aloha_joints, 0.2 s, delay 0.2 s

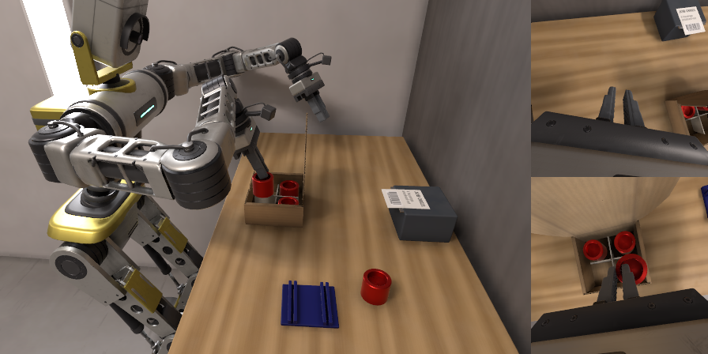R joints 95 23 -82 122 -106 99 96, 387 -31 119, 42 1 -91, 1 -100 0, 11. L joints 88 60 -72 105 -99 73 21, 532 239 159, 52 -24 -82, -41 -91 0, 15. Torso joints 346. Base. Camera 488 -748 533, -11 85 -51, 99 12 -2
[1.528, 1.049, -1.249, 1.836, -1.728, 1.279, 0.368, 0.13, 1.650, 0.393, -1.430, 2.132, -1.853, 1.734, 1.679, 0.10, 0.346, 0.000, 0.000, 0.000]

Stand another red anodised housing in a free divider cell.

[1.527, 1.050, -1.249, 1.837, -1.729, 1.277, 0.368, 0.13, 1.638, 0.395, -1.440, 2.142, -1.868, 1.727, 1.685, 0.07, 0.347, 0.000, 0.000, 0.000]
